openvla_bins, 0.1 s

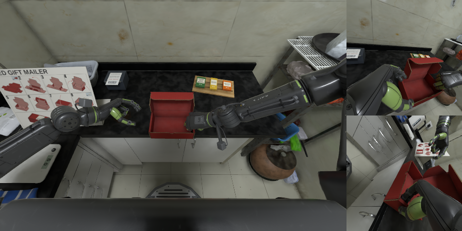R 94 62 645, 2 27 96, -100 -7 4, 4, tips 14 33 124, 23 52 125, 6 53 125, -10 40 59, -21 40 54. L -159 0 544, 76 42 49, -9 82 -57, 57, tips 15 -11 124, 24 -83 125, 6 -83 125, -10 -40 66, -21 -39 60. Base. Head 0 55. Camera 1413, 0 -57 -82

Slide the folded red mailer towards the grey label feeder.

125 126 130 128 128 128 0 128 128 128 128 128 128 128 128 128 128 128 128 128 128 128 128 128 128 128 128 128 153 128 128 128 128 128 128 128 128 128 128 128 128 128 128 128 128 128 128 128 128
